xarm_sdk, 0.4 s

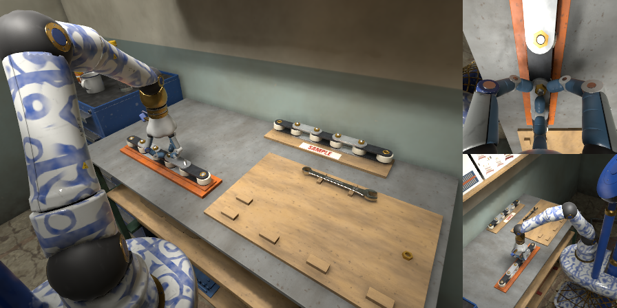R 422 279 60, 1 0 -100, 86 -50 0, 25, tips 0 -20 133, 18 11 132, -18 10 133. Base. Camera 29 -342 542, 61 54 -58, 63 -78 -7
arm.set_servo_cartesian([421.6, 279.0, 59.6, 179.8, -0.4, 59.7])
arm.set_gripper_position(149)
arm.move_thumb(0.0, -20.4, 132.7)
arm.move_index(17.6, 10.7, 132.3)
arm.move_middle(-17.5, 10.3, 132.6)
base.move(0.0, 0.0, 0.0)

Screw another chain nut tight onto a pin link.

arm.set_servo_cartesian([423.0, 278.7, 59.4, 179.8, -0.4, 73.7])
arm.set_gripper_position(150)
arm.move_thumb(0.0, -20.3, 132.7)
arm.move_index(17.4, 10.6, 132.1)
arm.move_middle(-17.6, 10.5, 133.0)
base.move(0.0, 0.1, 0.0)
